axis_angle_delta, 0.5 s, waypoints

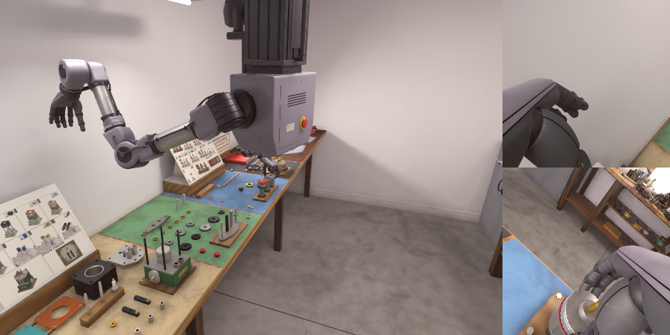R 384 -579 907, 1 -1 -100, -91 -42 -1, 48, tips 12 13 124, 23 75 125, 5 77 125, -12 43 56, -28 40 50. L 592 424 1370, 0 0 -100, -100 0 0, 96, tips 15 12 123, 26 -105 124, 5 -106 125, -16 -106 122, -40 -102 103. Base. Camera -589 918 1618, 56 -75 -35, -80 -60 0

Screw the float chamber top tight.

right position: 0.1 0.2 0.0; rotation: 0.05 0.03 -1.00 13.6; gripper: 3.0; thumb: 1.1 3.3 -0.8; index: -0.1 -1.7 -0.4; middle: 0.0 -1.8 -0.5; ring: 0.0 0.0 0.0; little: 0.0 0.0 0.0
left position: 0.0 0.0 0.0
base: 0.0 0.0 0.0
